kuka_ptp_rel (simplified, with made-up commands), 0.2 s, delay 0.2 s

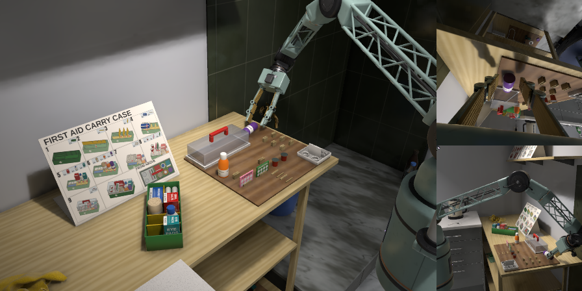R joints 24 65 72 37 76 -144, 867 -156 53, -13 70 -71, -98 -18 0, 64. Torso joints 165. Camera -123 1015 847, 62 -58 -52, -69 -73 0

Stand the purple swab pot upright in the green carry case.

PTP_REL {A1 -0.10, A2 0.08, A3 0.14, A4 0.13, A5 -0.15, A6 -0.10}
GRIP(34.7)
